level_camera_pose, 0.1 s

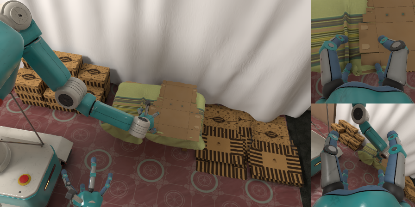R -154 818 357, -17 15 97, 93 35 11, 126, tips 0 -73 123, 72 0 123, 0 72 123, -72 0 123. L 40 1033 733, 18 71 69, 79 -52 33, 92, tips 0 52 123, 51 0 123, 0 -53 122, -56 0 122. Camera 1263, 6 78 63, 100 -7 0
R462704339483515597593535511126t500500500i500500500m500500500r500500500 L510758433518571569579448533092t500500500i500500500m500500500r500500500

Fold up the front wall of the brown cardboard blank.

L508761434516570569580450533113t500499500m500479496r486500498
